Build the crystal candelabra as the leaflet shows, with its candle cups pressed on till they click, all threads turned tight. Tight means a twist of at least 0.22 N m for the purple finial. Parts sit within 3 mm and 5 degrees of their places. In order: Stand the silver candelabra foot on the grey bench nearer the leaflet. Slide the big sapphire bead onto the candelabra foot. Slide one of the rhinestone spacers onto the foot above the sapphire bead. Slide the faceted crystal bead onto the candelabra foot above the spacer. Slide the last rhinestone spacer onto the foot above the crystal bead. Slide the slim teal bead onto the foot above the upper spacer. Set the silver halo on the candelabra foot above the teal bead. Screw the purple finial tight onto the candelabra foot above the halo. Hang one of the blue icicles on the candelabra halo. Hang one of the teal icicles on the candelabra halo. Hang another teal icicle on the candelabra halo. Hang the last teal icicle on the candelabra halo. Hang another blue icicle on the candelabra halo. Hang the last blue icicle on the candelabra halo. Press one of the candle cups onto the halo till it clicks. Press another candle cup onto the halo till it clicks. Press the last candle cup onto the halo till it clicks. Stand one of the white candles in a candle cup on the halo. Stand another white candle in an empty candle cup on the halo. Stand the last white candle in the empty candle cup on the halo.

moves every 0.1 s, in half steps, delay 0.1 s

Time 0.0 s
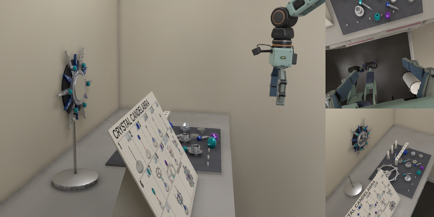C513 R601562561500600500513500599138e650451501

hold
R500496500
R500484500e500484500
R500466500e500466500
R501454502e500456500
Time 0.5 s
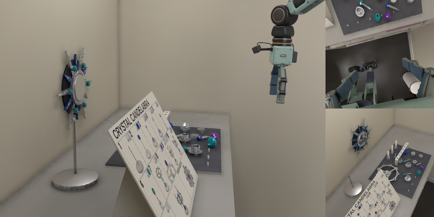C513 R601559561500600500513500599138e650449500

R500448500e501456497
R500450500e501458497
R500458500e500460500
R500464500e501462502
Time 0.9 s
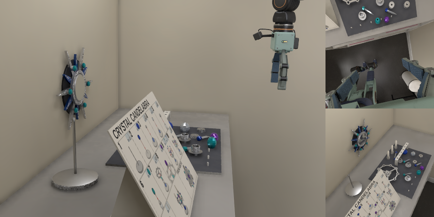C513 R601548561500600500513500599138e650440500

R500464500e500462500
R500464500e498462501
R500464500e498460501
R500472500e498460505
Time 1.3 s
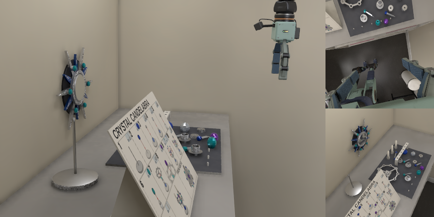C513 R601540561500600500513500599138e650431500

R500486500e498474505
R500496500
hold
hold
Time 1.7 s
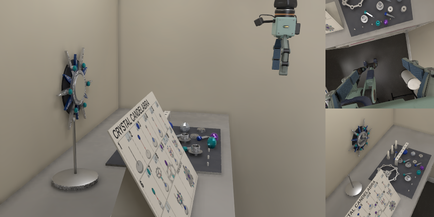C513 R601537561500600500513500599138e649426501

hold
hold
B504498500
B513493499
B526487498
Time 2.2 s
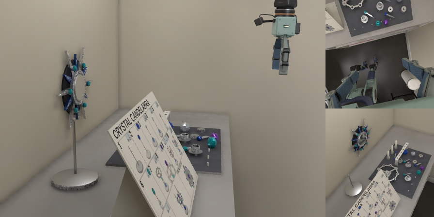C513 R601537561500600500513500599138e649426501

B537481498
B546476497
B551473496
B554471496
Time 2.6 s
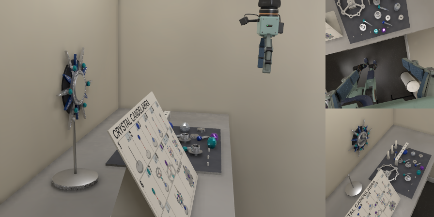C513 R588537571500600500514500599138e636426511

B553472497
B551473497
B545477497
B536482497
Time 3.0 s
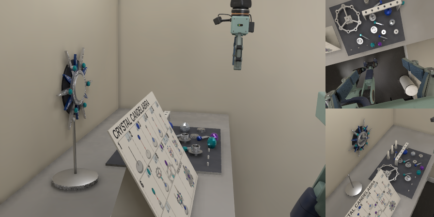C513 R567537588500600500515500599138e614426527

B526487498
B514492499
hold
hold
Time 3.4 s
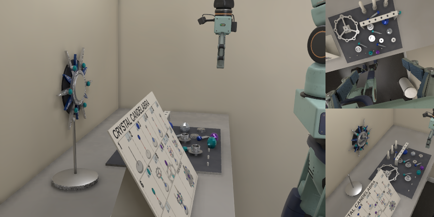C513 R556537597501600500516500599138e603426535

hold
hold
hold
hold
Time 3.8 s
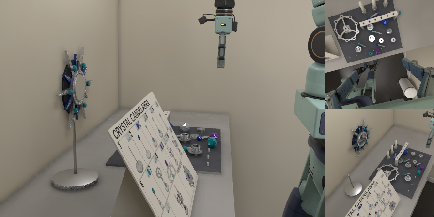C513 R557537596500600500516500599138e604426535

R488502490501498502496
R473506478501496502484
R451510458504494503500
R433512443505492504477
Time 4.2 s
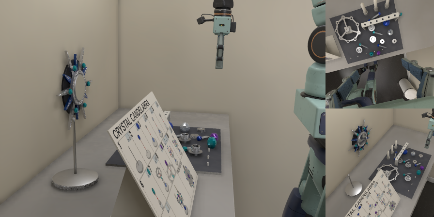C513 R554538594499600500515500599132e603426534

R425512436505490504500
R421516433503490505481
R418516431504490507500
R417516433504492507480
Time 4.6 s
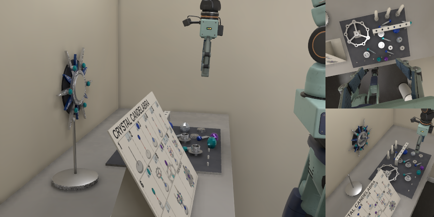C513 R538541581496600503508497600104e599425531

R419514432502492508500
R418516431502492508480
R418514431502492508500
R416514431500492509481
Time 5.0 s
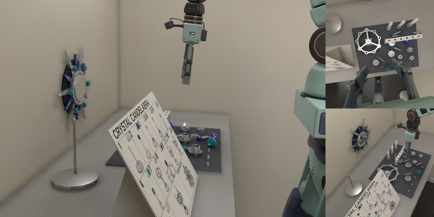C513 R520544566491599506502494600078e593427529

R419516432500494509500
R420516434500496509480
R420514431498496510500
R420514434498496510482
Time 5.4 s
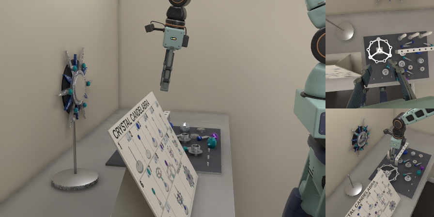C513 R502548551485599506498494600053e583430528

R419514432498498510500
R418516431498498510492
R419516432498498510500
R419514432498500508500
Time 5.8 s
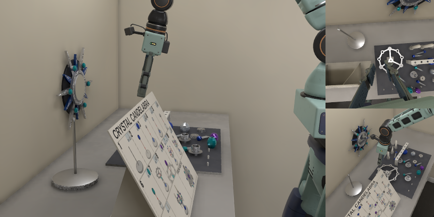C513 R484551536479598505496494600032e573435525

R420514434496500509500
R419516432496500509500
R419516432496502509500
R421514433496502509500
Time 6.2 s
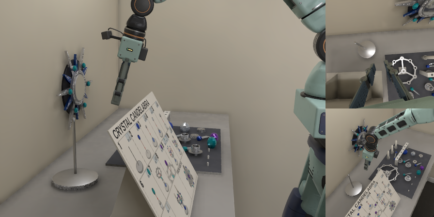C513 R466554521473596503496496600032e561443521

R422514435496502509500
R428512441496504509500
R445510457497504506500
R464506471497502506500
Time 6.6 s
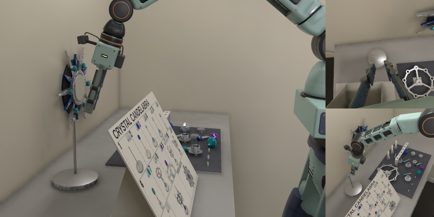C513 R449558507468595501499499600032e550453514

R484502488
hold
hold
hold
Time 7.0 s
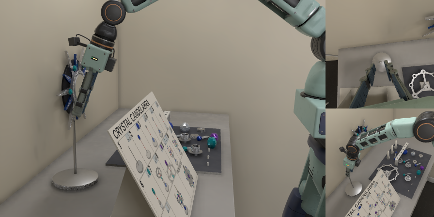C513 R444558503466594500500500600032e547456512

R496510500
R493522499
R487536498
R486542499
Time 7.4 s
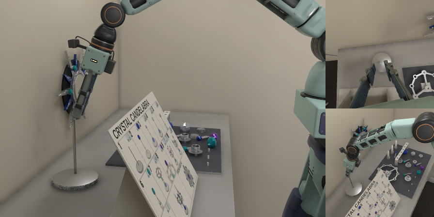C513 R443561503466594499499500600032e546458512

R486542499
R487534500502498499500
R491524500
R495514498500500500500
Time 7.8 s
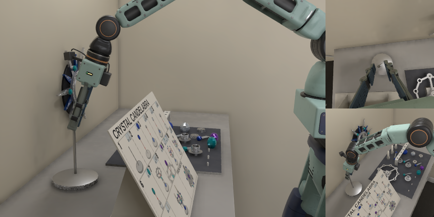C513 R440569503466594500499500600032e542465512

R497506499
hold
hold
R500500500500500500468
hold
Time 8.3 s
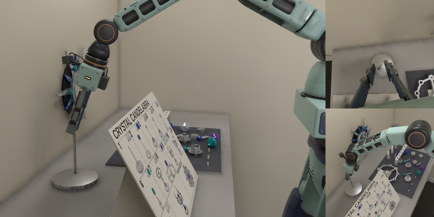C513 R439571503466594500499500600032e541466511

hold
hold
hold
hold
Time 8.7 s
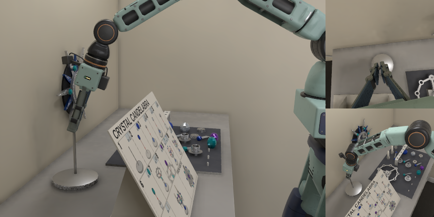C513 R439571503466594500499500600008e541466511

hold
hold
R501498502
R501494502
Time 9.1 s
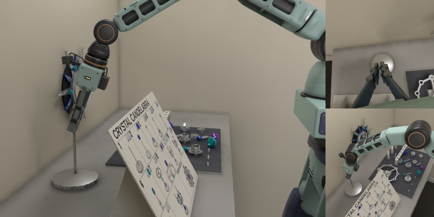C513 R439571503466594500499500600007e541466511

R501488502
R501482502
R501476502
R501474502
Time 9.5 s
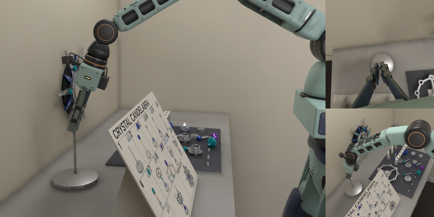C513 R439571503467594500499500600007e541466512

R498472501
hold
hold
R504474498
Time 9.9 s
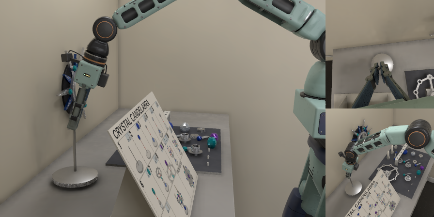C513 R439570503467594500499500600007e542466512

Re505494509
hold
hold
hold
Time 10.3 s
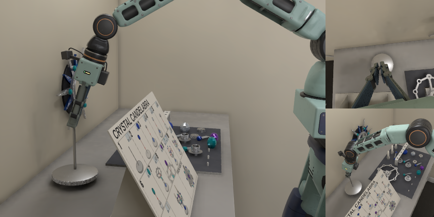C513 R439568503467594500499500600007e542465512

hold
hold
R506484499
R508482498
hold
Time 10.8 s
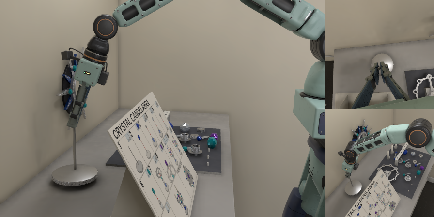C513 R439568503467594500499500600007e542464512

hold
hold
hold
R510486502
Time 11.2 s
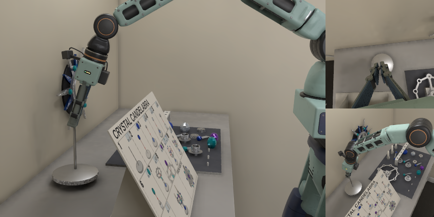C513 R439568503467594500499500600007e542464512

R514486504
R521486505
R527488504
R531490504
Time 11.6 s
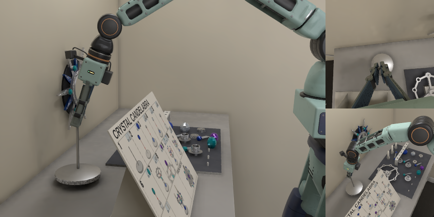C513 R442568503466594500499500600007e544462513

R531488504
R530488505
R527490504
R520494503
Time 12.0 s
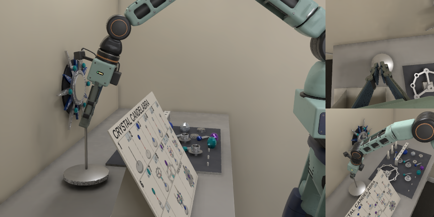C513 R448568504466594500499500600007e547457513

R513496502
R507498501
R504500500
R504498498
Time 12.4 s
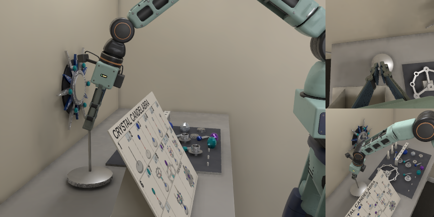C513 R450570505467594500499500600007e547457513

R502492499
R504490500
hold
hold
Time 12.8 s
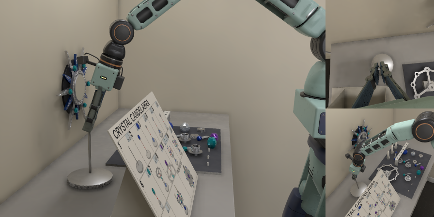C513 R450571505467594500499500600007e547457513

R503496501500500500525
R504494500
R507486501
R514484501
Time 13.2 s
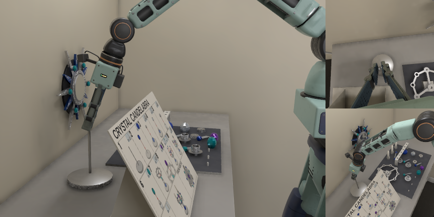C513 R450569504466594499499500600019e547457513

R519464501
R530442500
R543428500
R556428499
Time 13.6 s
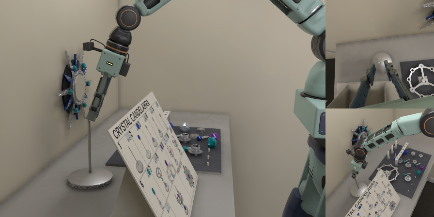C513 R455560505466594500499500600032e552450514

R571432501
R582436501
R587438501
R585440502501498497503
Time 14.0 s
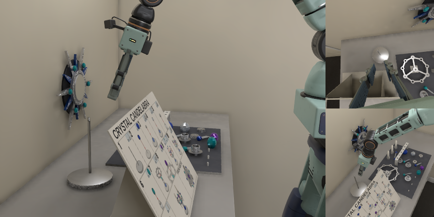C513 R471544505466594500499500600032e568436513

R584444505499496498500
R583448515497496499504
R576462537498498501500
R568478559496500502504
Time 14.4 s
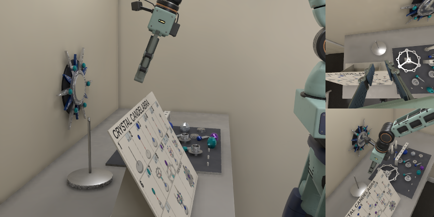C513 R489532507465594498497501600039e588426513

R557492578496504500500
R553498592496508502503
R552502593497510504500
R552500593497510504504
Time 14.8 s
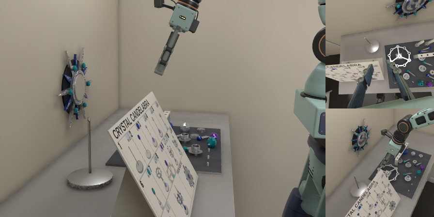C513 R502530525462593497501504600046e602422513

R552500593499510503500
R553500594499512503504
R553500594500512504500
R552500593500512504503
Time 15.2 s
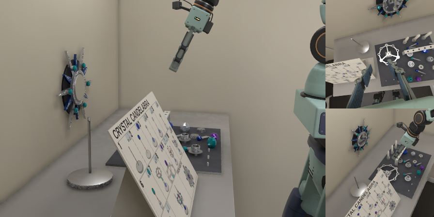C513 R514530545459591499509506599055e609420513

R553502594500512504500
R553502594501512506504
R549506592501512506500
R542514587501512506504
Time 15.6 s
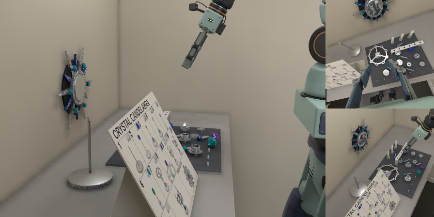C513 R525531566454589502518506598062e612420514

R524532583501508506500
R508552575503502505503
R494570569503500505500e465524582
R486578567503498505500e468532594
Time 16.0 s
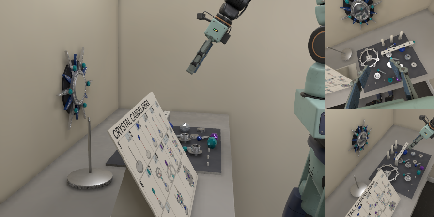C513 R530539584450587505521507597070e607422524

R484582568504498507500
R482582564504498507500
R484582563505496509500
R482580564505496509500
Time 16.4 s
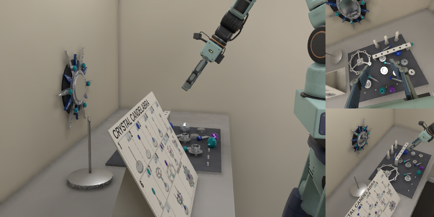C513 R526558598446584505519506598070e600431546

R483578566506496508500
R482580564506496508500
R482580564505496509500
R483580566505496509500
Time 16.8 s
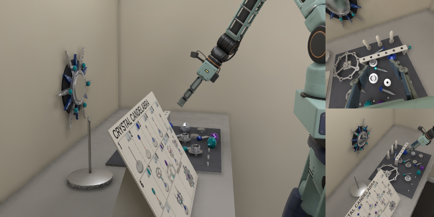C513 R523576612441581506515504599070e600447568

R482576564506496508500
R484572559506496506500
R486552542505496504500
R489534526505498504500
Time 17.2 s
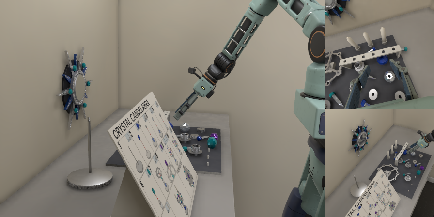C513 R520593626437578506511502599070e601466583

R493514513
hold
hold
hold
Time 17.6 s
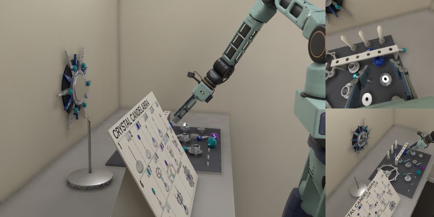C513 R519596628436577507511500599070e601472586

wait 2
R498500501
R496502500
R497504499
hold
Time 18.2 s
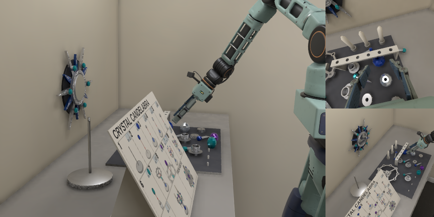C513 R519596628436577507511500599070e601472586

hold
hold
R491508500
R482518500
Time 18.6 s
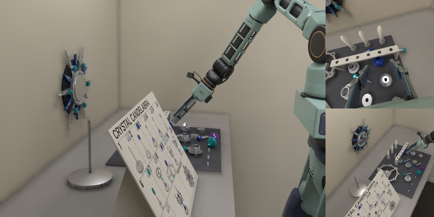C513 R519596628436577507511500599070e601472586

R473528501
R467532502499500498500
R467532502
R474526502
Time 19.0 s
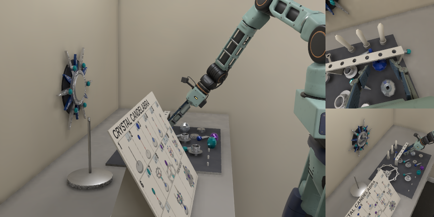C513 R512602628437577506510501599070e596478587

R483518502
R489510501
R494504501
hold
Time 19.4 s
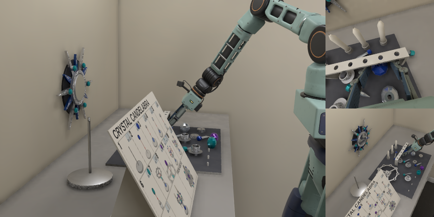C513 R509606629437577506511501599070e593482588

hold
R502500499500500500476
hold
hold
hold
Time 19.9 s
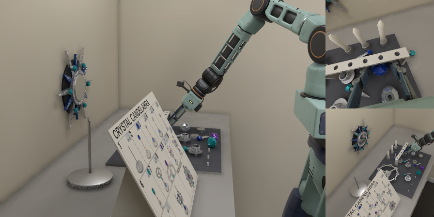C513 R509606628437577506510501599058e593483588

hold
hold
R501498502500500500493
R505492502500500500504
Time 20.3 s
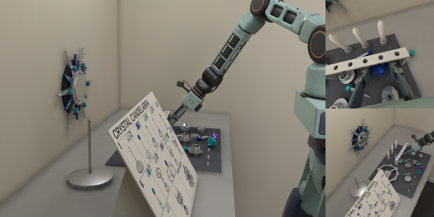C513 R509606628437577506511501599052e593482588

R513482500
R529470496
R545462494e530458493
R554460496e536454492
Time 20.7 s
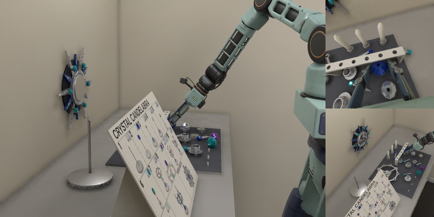C513 R514601628437577507511500599052e596479587

R552464495e533458489
R540472494e527468490
R529480496e519478492
R515488499e509488495
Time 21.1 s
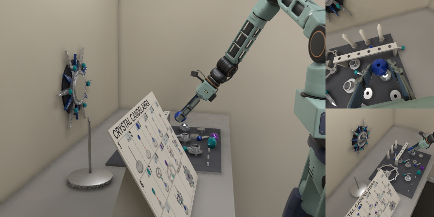C513 R524594627437577507511500599052e604470585

Re501496497
hold
hold
R493492488500498500500
